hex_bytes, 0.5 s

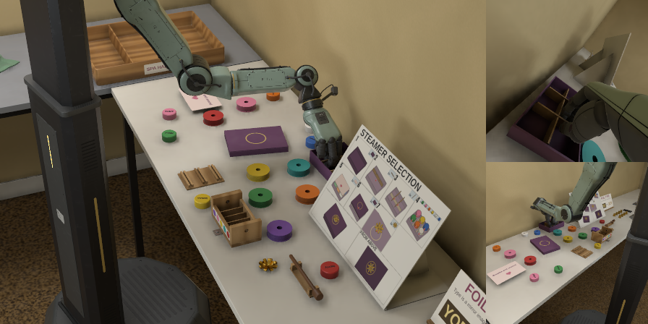R 260 1359 2047, 4 100 -9, 38 -10 -92, 0, tips 20 49 148, 31 64 149, 9 65 149, -13 52 67. Base. Camera 1390, 0 55 83, 100 0 0

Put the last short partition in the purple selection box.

74879A7EF800800800FFF800800800800800800800800800800800800800800800
